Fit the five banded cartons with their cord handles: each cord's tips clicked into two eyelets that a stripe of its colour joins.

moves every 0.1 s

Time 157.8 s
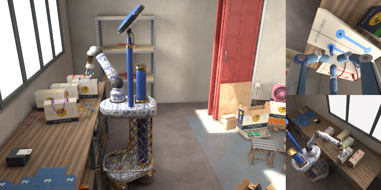C521 R354697917486597520401487494021t500482632i516509633m484509632e396616832

R502512463495520500500e497494474
R502515456495524500500
R504516451495526499500
R504516449495528499500
R504517448495529499500
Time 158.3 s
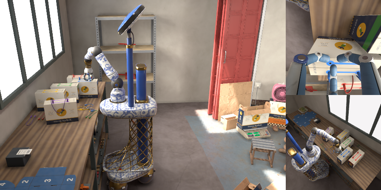C521 R356705892493598516409487540021t500482632i516509633m484509632e396612816

R504517448496529499500e500499467
R503517448496529498500e498501465
R503517449497529498500e498503467
R503520454498529498500e495507469
R503524460498529498500e489512472
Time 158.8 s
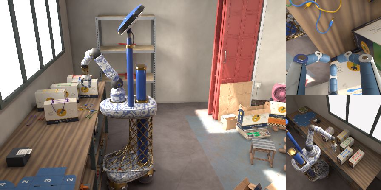C521 R358715865502599513443491582021t500482632i516509633m484509632e396613798

R502530469498530498500
R501535477499530498500
R500539487500528498500
R499541494500526498500
R499537498500523498500
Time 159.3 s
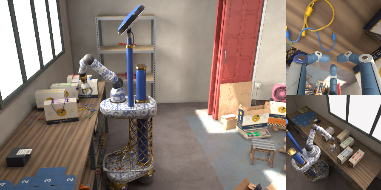C521 R358735853512599508494493600021t500482632i516509633m484509632e382626790

R500530500500518499500
R500520500500512500500
R500512500501507500500
R500505500501503500500
hold
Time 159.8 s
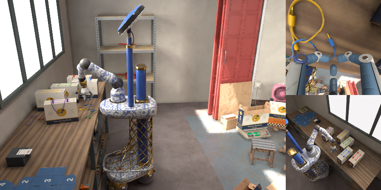C521 R358746853515599506515492598021t500482632i516509633m484509632e375634790

hold
hold
hold
R500505501500498500500e496505500
R500511501499495500500
R500517501499492500500
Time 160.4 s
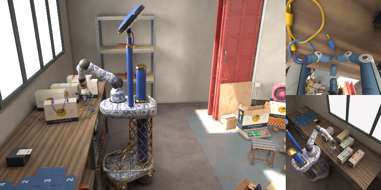C521 R358749854514599506510492599021t500482632i516509633m484509632e373635791

R500522501500491500500
R500521501500493499500
R499516500500495500500
R500510500
R501505501
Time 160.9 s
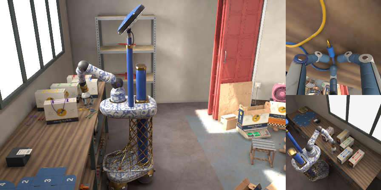C521 R358758854514599508501492600021t500482632i516509632m484509632e370639794

R500502500
Rm500500501
hold
Ri500501501m501500501
Rt500502501i498500501m502499501
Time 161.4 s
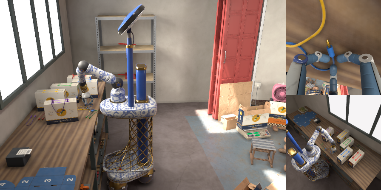C521 R358758854514599508501492600020t500482632i516509632m484509632e370639794

R500502499t500504501i496498501m504498501
R500502498t500505500m504498500
Rt500504500i496498500m500499500
Rt500504500i496497500m499500500
R500501499t500504500i496498500
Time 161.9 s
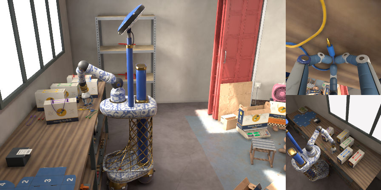C521 R358758854514599508501492600010t500488632i510506632m486508632e370639794

Rt500504500i496498500
Rt500504500i496497500
Rt500505500i496497500
Rt500505500i498498500
Rt500502499i498498499m501499500
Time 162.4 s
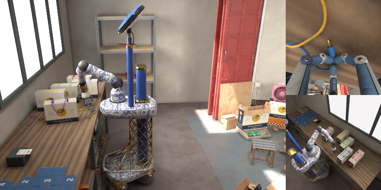C521 R358758853514599508501492600007t500492634i508506634m486509632e370639794

Rt500504497i495496496m505497498
R500501500t500506496i492494494m508495496
R500497500t500506496i491494494
R500493500t500506496
R501492500t500506496i491493494
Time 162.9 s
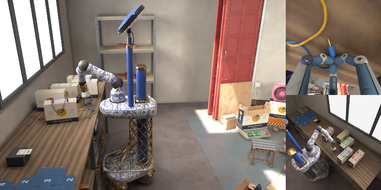C521 R358756853514599507501492600001t500493633i507506633m492505629e371638793

R501491500t500505497i493494495m500500501
R500486500t500503498i495495497m498501502
R500482500
R500480500
R500480499t500504497e508493493
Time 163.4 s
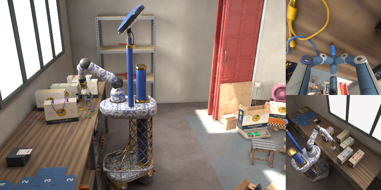C521 R358747854514599508501492600003t500492634i508506634m491505631e374634792

R500485500
R500491500
R499495501
hold
R500500500
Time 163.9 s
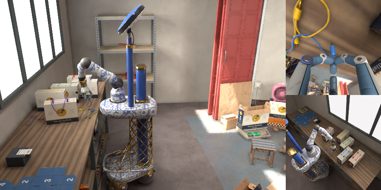C521 R358743854514599508501492600003t500492634i508506634m491505631e376632790

hold
hold
hold
R500497500
R500492500
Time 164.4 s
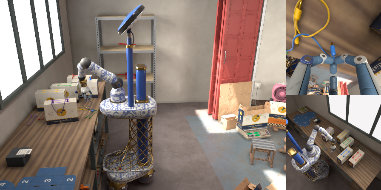C521 R358742854514599508501492600003t500492634i508506634m491505631e377632790

R499485500
R499479500
R499472501
R499465501500501501500
R499459501i494495496m501499499
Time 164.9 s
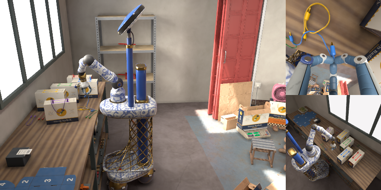C521 R357727854512599508502492600003t500492634i508506634m491505631e383625788

R498455502499500501500t500505496i493494495m502499498e519485496
R498454502t500506496i492494494
R498454501499501500500m503499498
R497453502499501501500t500507495i491493493m503498498
R496453503499501502500
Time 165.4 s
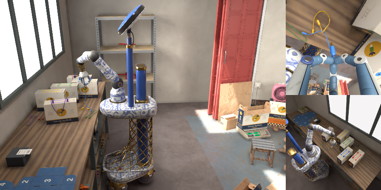C521 R356701855510599506503494600001t500493633i507506634m492505629e394616788

R495453504499501502500
R494453503499501502500e510493504
R493454504499502503500
R492454505499502503500
R492454505499502504500
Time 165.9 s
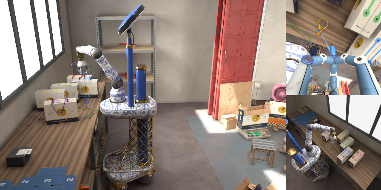C521 R352676857504600505506495600001t500493633i507506634m493504629e401612791

R492455505499502504500
R492458504498502503500
R493463504498501503500
R494470504499501503500
R496476503499501502500
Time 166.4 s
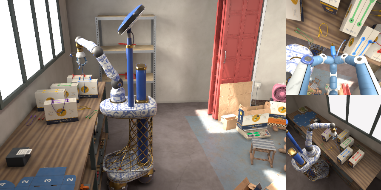C521 R348655859498600503509498600001t500493633i507506634m493504629e403610797

R496484501
R497490501500500501500
R499495500
Rt500506496i492493494m501499499
Rt500504497i494495496m499500501
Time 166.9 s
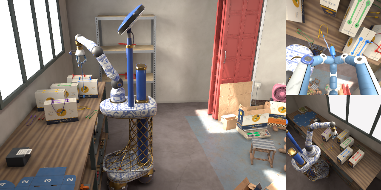C521 R348652859497600502509498600001t500493633i507506634m492504629e402610799

Ri495495496m499501501
hold
hold
hold
hold
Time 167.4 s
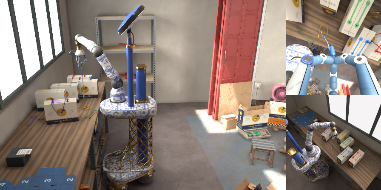C521 R347652859497600502509498600002t500493634i507506634m492505630e402610799

hold
R500499501500498500500
R499497501500496500500
R499494501500492501500e499500502
R498492501501488501500
